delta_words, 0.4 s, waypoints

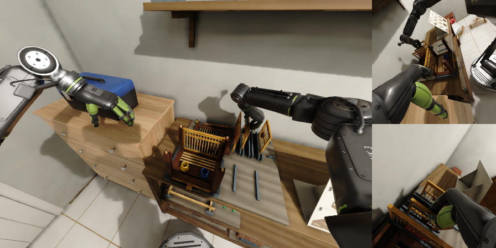R 344 447 500, 3 99 17, 98 0 -22, 4, tips 15 35 125, 21 54 126, 4 53 125, -13 50 122, -28 50 109. L -256 291 327, 0 100 0, -100 0 -9, 96, tips 15 12 123, 21 -106 124, 4 -106 125, -13 -107 122, -28 -104 102. Base. Camera 1425, 0 67 74, 100 0 0

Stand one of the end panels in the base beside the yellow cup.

R up 14 near 1 close 3t501513496i500491497m501498499r501497499l500499500 L right 0 B500500500
